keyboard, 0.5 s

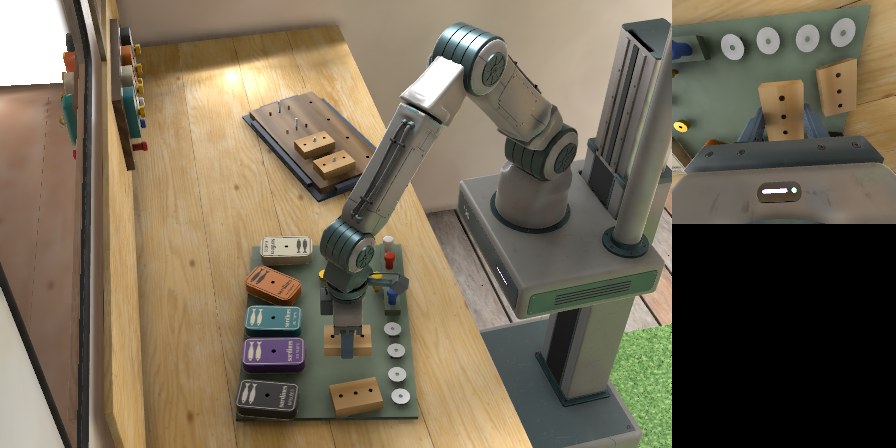R 9 1105 949, -1 100 0, 2 0 -100, 51. Base. Camera 1174, -1 66 75, 100 1 0

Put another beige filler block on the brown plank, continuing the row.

> a13 r42 w97 q4 x3
